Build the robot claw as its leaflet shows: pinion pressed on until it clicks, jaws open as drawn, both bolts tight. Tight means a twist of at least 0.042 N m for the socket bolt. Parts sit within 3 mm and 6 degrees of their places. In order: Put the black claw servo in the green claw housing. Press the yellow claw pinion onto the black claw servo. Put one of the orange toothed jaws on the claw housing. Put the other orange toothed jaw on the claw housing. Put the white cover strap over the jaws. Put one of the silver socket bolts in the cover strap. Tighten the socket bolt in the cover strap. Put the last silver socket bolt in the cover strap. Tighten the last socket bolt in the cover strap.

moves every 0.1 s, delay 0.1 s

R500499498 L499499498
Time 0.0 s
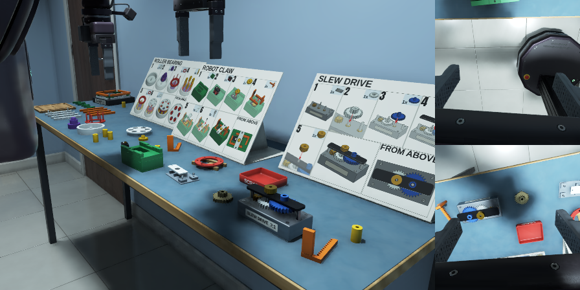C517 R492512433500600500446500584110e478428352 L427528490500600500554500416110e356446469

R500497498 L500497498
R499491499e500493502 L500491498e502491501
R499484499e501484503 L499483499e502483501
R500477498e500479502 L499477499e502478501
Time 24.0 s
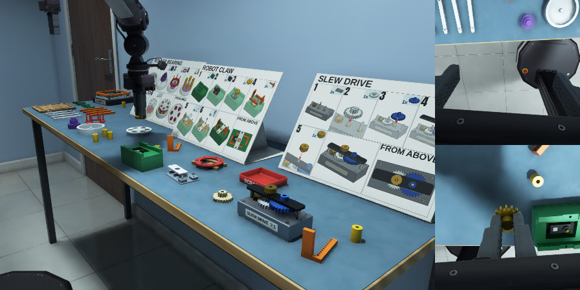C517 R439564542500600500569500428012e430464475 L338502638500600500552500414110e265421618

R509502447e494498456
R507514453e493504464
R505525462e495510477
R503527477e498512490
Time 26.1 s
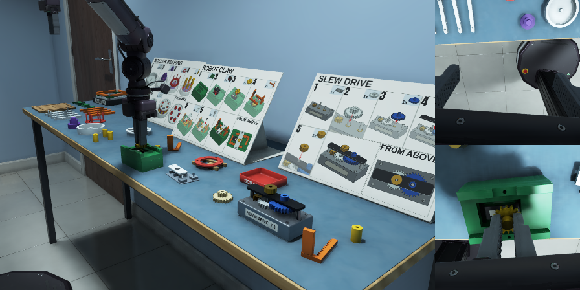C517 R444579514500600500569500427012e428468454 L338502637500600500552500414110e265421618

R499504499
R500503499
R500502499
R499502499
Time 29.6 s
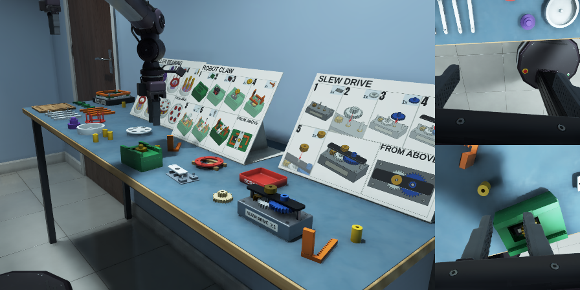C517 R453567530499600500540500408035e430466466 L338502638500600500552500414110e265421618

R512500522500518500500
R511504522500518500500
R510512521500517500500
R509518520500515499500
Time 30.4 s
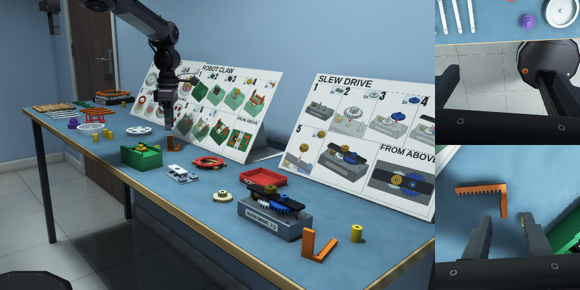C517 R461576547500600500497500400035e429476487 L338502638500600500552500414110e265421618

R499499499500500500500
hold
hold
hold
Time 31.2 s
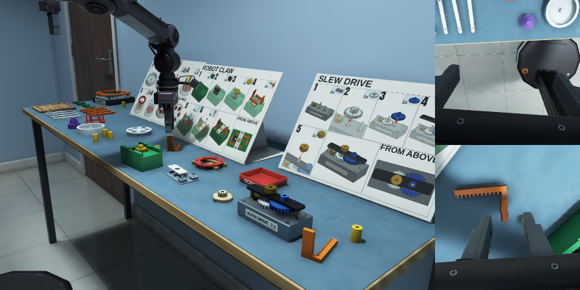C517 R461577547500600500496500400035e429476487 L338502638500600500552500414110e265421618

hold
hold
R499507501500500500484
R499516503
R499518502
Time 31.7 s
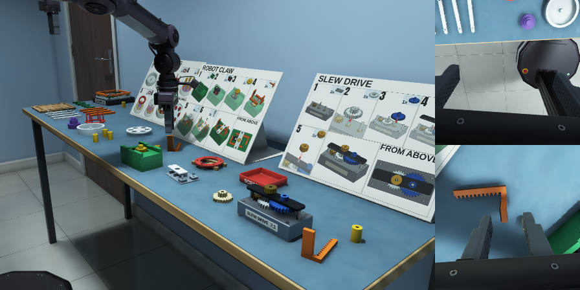C517 R461578547500600500496500400035e429477488 L338502638500600500552500414110e265421618

R500514500
R500508499
hold
hold
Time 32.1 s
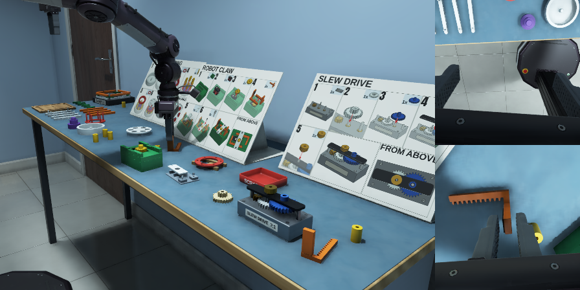C517 R461585548500600500496500400019e427481491 L338502638500600500552500414110e265421618

R499499498500500500480
hold
hold
hold
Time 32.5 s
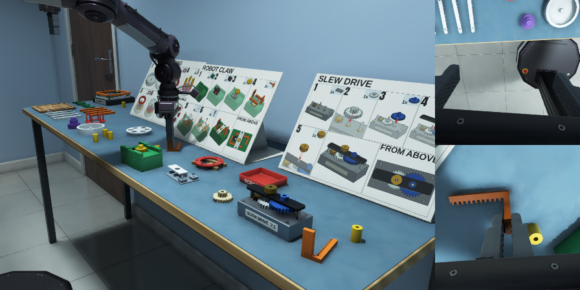C517 R461585548500600500496500400008e427481491 L338502638500600500552500414110e265421618

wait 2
R499485499501504500500e502489498
R498470499501510500500e504483492
R498458497500521500500
R496453496500531500500e504479488
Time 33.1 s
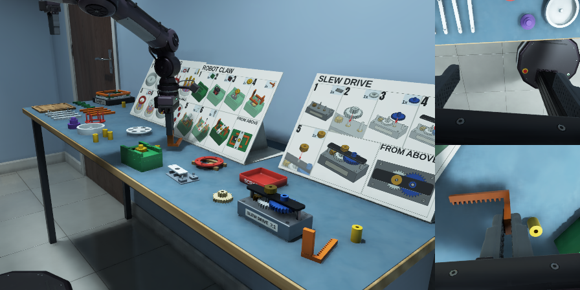C517 R461578548500600501489501401008e428477488 L338502638500600500552500414110e265421618

R494452495500535500500e503469490
R491457492500536501500e500465491
R487461487500537501500e500469484
R482466481500537500500e499474478
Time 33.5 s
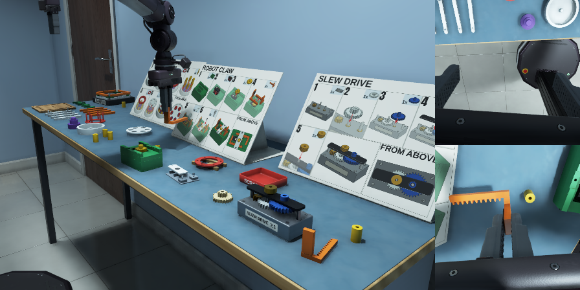C517 R459559546501600501443501418008e430464482 L338502638500600500552500414110e265421618

R476475474500537500500e498480471
R471486468500538501500e496484468
R471496470500537501500e496493470
R475505474500537501500e497503475
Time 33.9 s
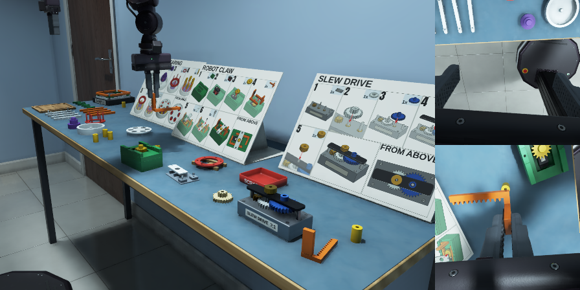C517 R449548535501600500408501462008e429454468 L338502638500600500552500414110e265421618

R480512479500537501500
R485515484500537500500
R488517487500537500500
R489520489500537500500
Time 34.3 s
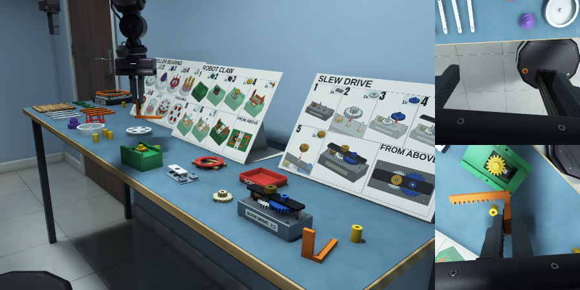C517 R441552526500600500401500517008e428457458 L338502637500600500552500414110e265421618

R491524491500535500500
R493527492500531500500e501516500
R495527494500522500500e501513502
R497523497500512500500e502510503
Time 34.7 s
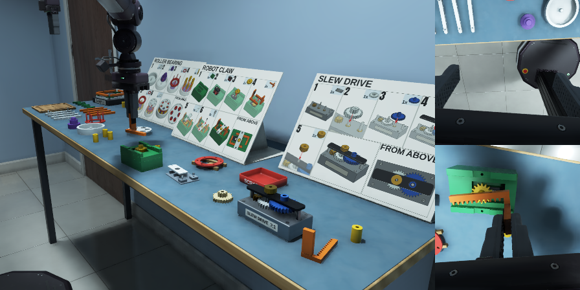C517 R437563522500600500423500564008e428464455 L338502637500600500552500414110e265421618

R499512499
R499503499
hold
R499499499
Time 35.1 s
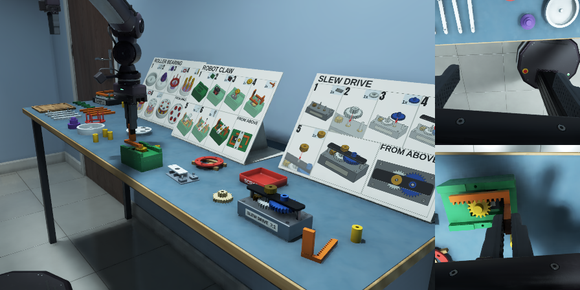C517 R436569522500600500431500572008e429467456 L338502638500600500552500414110e265421618

hold
R500499499500501500500
R500500499
R501503500501500499500
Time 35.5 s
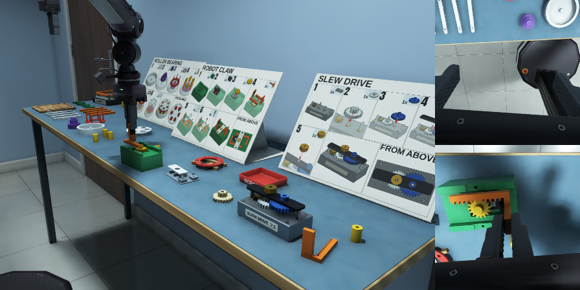C517 R436569522500600500431500572008e429467456 L338502637500600500552500414110e265421618

R501504501501500499500
R501504500
R500504499
R498504498
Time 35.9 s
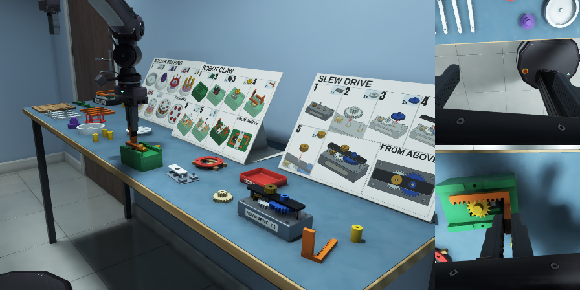C517 R437571522501600501431500573008e429468456 L338502637500600500552500414110e265421618

R497502498
R498502498
R499503499
R499504499
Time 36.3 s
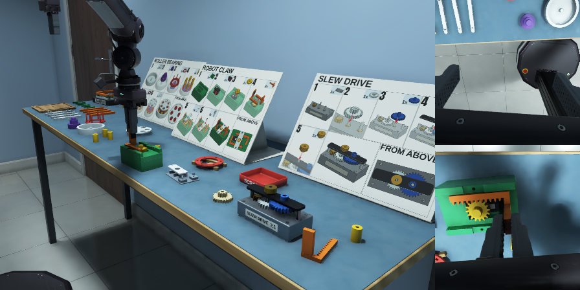C517 R436572522500600501431500573008e429469456 L338502637500600500552500414110e265421618

R500504499
R500504499
R499504499
R499499499
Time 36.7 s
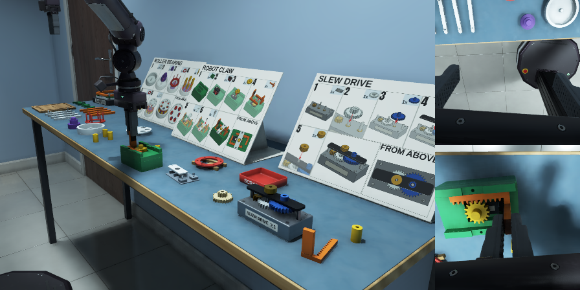C517 R437574522500600500431500572008e429470456 L338502637500600500552500414110e265421618

hold
hold
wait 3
R499500499500500500514
R499500499500500500508
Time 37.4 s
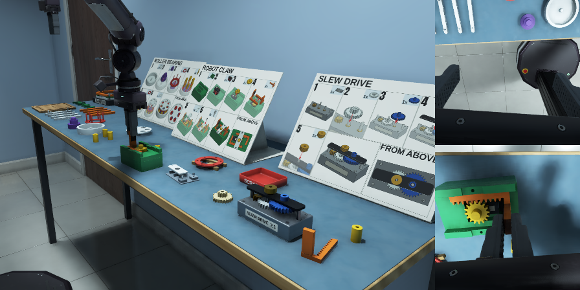C517 R436574522500600501431500573008e429470456 L338502637500600500552500414110e265421618

hold
hold
hold
hold
hold
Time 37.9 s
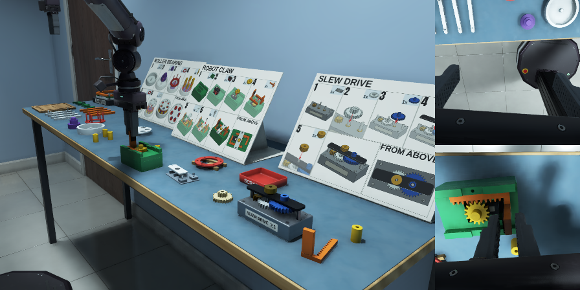C517 R436574522500600500431500573016e429470456 L338502637500600500552500414110e265421618

hold
R500486500
R501473498501499500520
R509471489500492500500
R518477479500484500500
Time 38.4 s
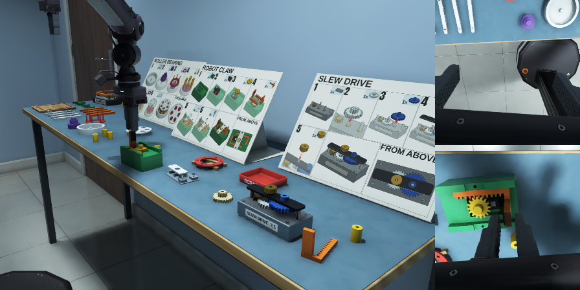C517 R437568522501600501431500572016e428468454 L338502638500600500552500414110e265421618

R527485469500476500500
R533493461499470501500e492491479
R535497459499467500500e492492482
R535498460500466500500e493495485
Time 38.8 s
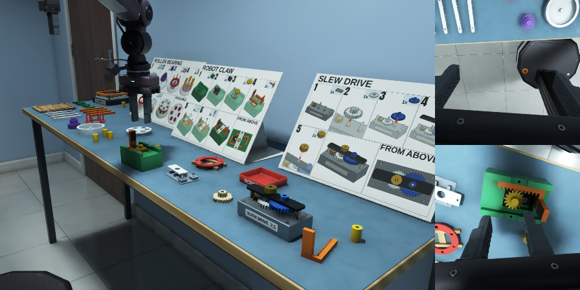C517 R448562509500600501411499545036e425463445 L338502637500600500552500414110e265421618

R531497462500468500500e494497488
R527496466500471500500e496496493
R519497473499478499500
R512497482499485499500
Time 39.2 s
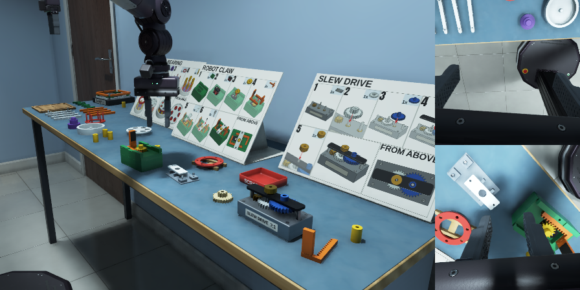C517 R463561493499600501400499498036e422461438 L338502637500600500552500414110e265421618

R506498491500492500500
hold
hold
hold
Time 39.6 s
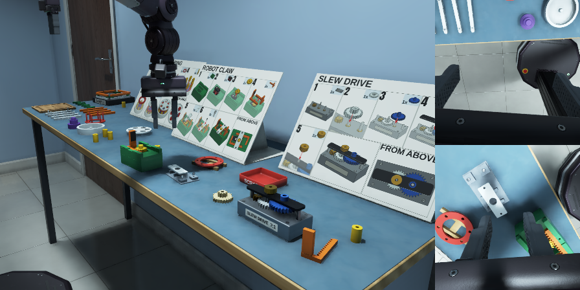C517 R466560488499600501401499484036e421461437 L338502637500600500552500414110e265421618

hold
hold
R498499501
hold
hold
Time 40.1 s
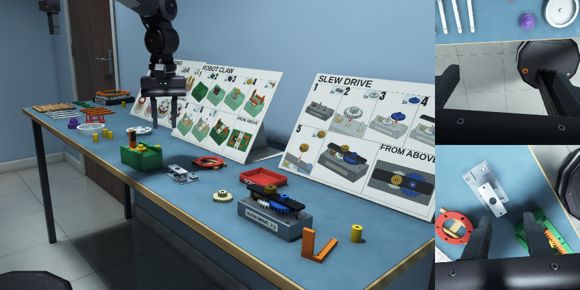C517 R466560489500600501401500484036e421461437 L338502637500600500552500414110e265421618

hold
B500498500
B501492500
B502482500
B502473500
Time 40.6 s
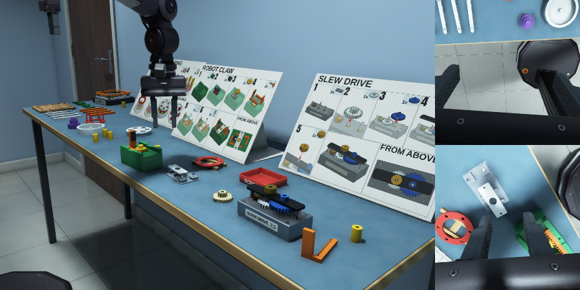C517 R466560488500600500401500484036e422461436 L338502637500600500552500414110e266421617

B502465500
B503457500
B504451501
B505446501
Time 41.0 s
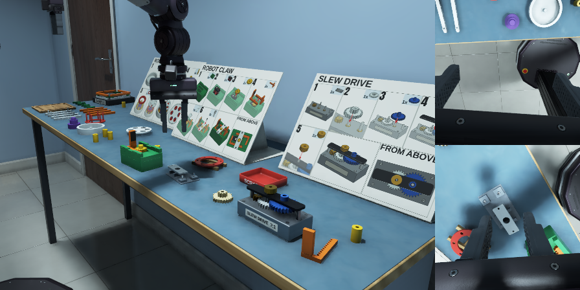C517 R475560476500600500401500484036e431461424 L347502624500600500552500414110e275421605

B505443500
B505440500
B505439500
B505440501
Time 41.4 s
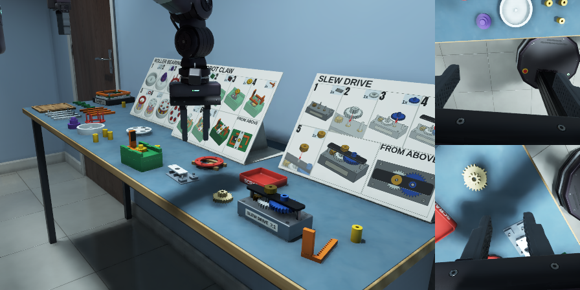C517 R490560456500600500401500484036e445461404 L362502604500600500552500414110e289421585

B505442501
B504445500
B504450500
B503456500
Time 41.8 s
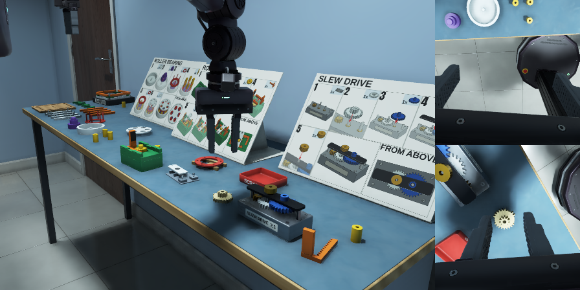C517 R505560435499600501401500484036e461461383 L377502583500600500552500414110e304421564

B503463500
B502471500
B502480501
B501489501
